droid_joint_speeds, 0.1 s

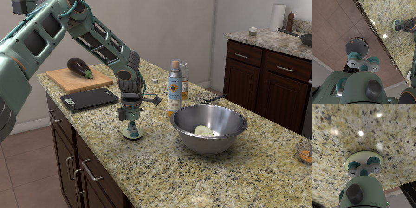R joints 116 -9 -23 85 -28 -29 66, 603 -286 8, 1 -1 -100, -80 -59 0, 0. L joints 152 -8 57 82 53 -66 5, 455 -53 363, 0 0 -100, 0 -100 0, 40. Torso joints 727. Camera -265 -697 540, 86 32 -40, 35 -94 0

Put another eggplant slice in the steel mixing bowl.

[0.05, -0.01, 0.00, 0.04, -0.01, -0.01, 0.00, 1.00, 0.00, 0.00, 0.01, 0.01, 0.00, 0.00, 0.00, 0.00, 0.001]
